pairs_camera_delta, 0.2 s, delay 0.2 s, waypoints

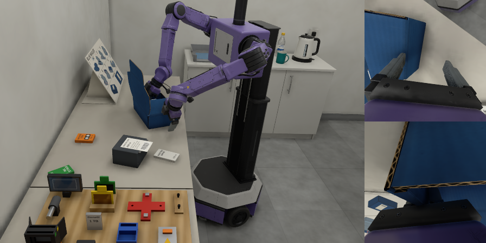R -220 -103 1784, -57 78 25, 41 54 -74, 20. L -69 -7 1535, -26 52 81, 33 84 -43, 94. Base. Camera 793, 6 -88 -47

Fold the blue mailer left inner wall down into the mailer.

R: position x=-1 y=+8 z=+3 rotation rx=+0.3 ry=-0.8 rz=+0.7 | L: position x=-15 y=-20 z=+24 rotation rx=+3.2 ry=-0.5 rz=+1.3 grip=+1 | base forward=+0 left=+0 turn_left=+0.0
